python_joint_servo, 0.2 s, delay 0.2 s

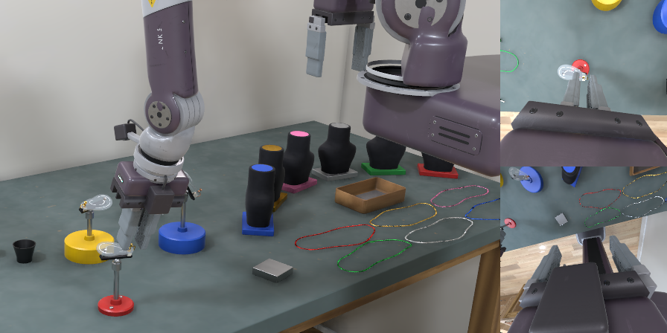R joints -37 22 11 111 0 36 37, 349 30 347, 0 0 -100, 0 -100 0, 94. L joints 43 59 13 114 -21 -24 149, 350 415 118, 30 8 -95, -12 -98 -12, 18. Torso joints 883. Camera -622 1009 624, 73 -60 -32, -62 -78 7
right.servo_j([-0.647, 0.379, 0.188, 1.944, 0.000, 0.631, 0.648])
right.gripper.move(0.094)
left.servo_j([0.749, 1.034, 0.222, 1.994, -0.361, -0.414, 2.603])
left.gripper.move(0.018)
torso.move(0.883)

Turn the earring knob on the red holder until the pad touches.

left.servo_j([0.744, 1.033, 0.226, 1.993, -0.343, -0.420, 2.590])
left.gripper.move(0.012)
